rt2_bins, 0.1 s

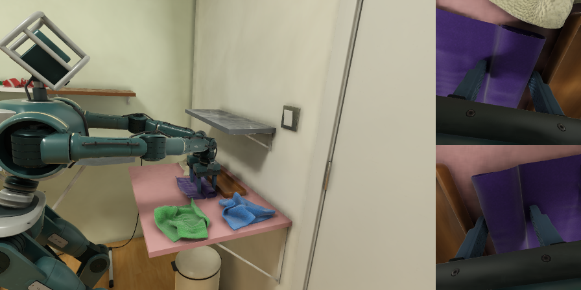R 619 -58 15, 3 -1 -100, -100 -1 -3, 58. L 626 64 14, 3 -1 -100, 100 0 3, 60. Base. Camera 230 -996 490, 40 88 -26, 91 -40 7

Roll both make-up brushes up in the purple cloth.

0 128 128 128 128 128 128 120 128 128 128 128 128 128 121 128 128 128
